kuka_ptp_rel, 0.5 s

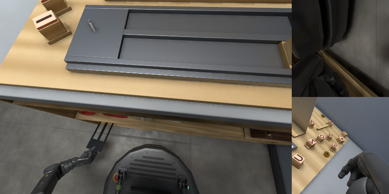R joints 120 76 -15 112 100 -116 26, 407 -383 975, 20 6 -98, 96 20 20, 25, tips 15 19 125, 15 74 125, 6 43 74, -10 40 66, -22 39 60. L joints -5 26 12 49 -61 67 -47, 204 395 184, 83 -10 -55, 29 92 27, 0, tips -3 -56 116, 19 -35 119, 9 -55 127, -10 -43 56, -22 -42 51. Torso joints 19. Base. Head 7 42. Camera 305 10 1006, 32 9 -94, 11 -99 -6

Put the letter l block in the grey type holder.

R: GRIP(25.1)
L: PTP_REL {A1 0.24, A2 0.49, A3 0.06, A4 -2.85, A5 0.34, A6 2.04, A7 -2.69}
L: GRIP(0.2)
